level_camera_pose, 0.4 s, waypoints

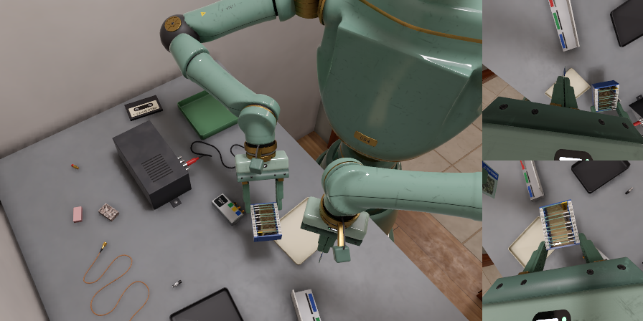R 47 836 460, 6 84 -54, -99 0 -11, 59. L 163 788 343, -4 100 -6, -95 -2 31, 0. Base. Camera 947, 0 82 57, 100 0 0
R512709365506584446401500489059 L541697336496600494405498531000 B500500500

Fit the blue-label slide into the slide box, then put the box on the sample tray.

R524707368526584452412501453045 L543691345493599492418499557000
